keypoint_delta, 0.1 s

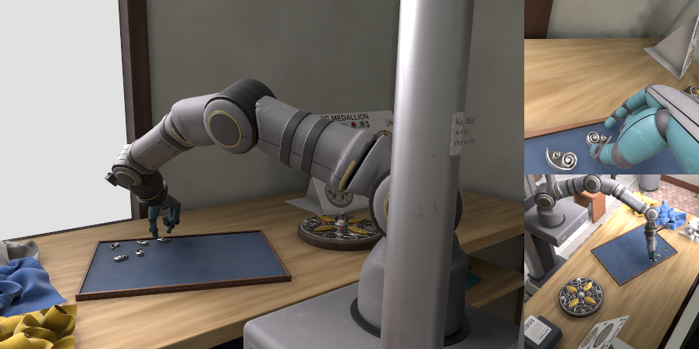R -224 338 979, -19 97 18, 62 -2 78, 14, tips 13 21 104, 13 58 105, 5 36 62. Base. Camera 373, 0 21 98, 100 0 0

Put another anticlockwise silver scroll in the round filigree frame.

R500501500497501496502501503t500499500i500500500m500500500 B500500500
